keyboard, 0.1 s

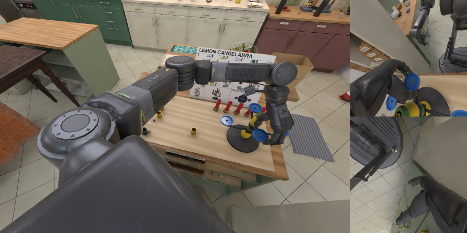R 245 718 -245, -47 48 -74, 42 86 30, 96, tips 15 -12 123, 24 105 124, 6 106 125, -10 40 66, -21 39 60. L 332 438 242, 0 100 0, -28 0 96, 49, tips 16 -14 124, 24 -78 125, 6 -77 125, -10 -43 56, -22 -42 51. Base. Head 44 53. Camera 1453, 0 80 60, 100 0 0

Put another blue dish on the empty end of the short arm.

L> f3 x15
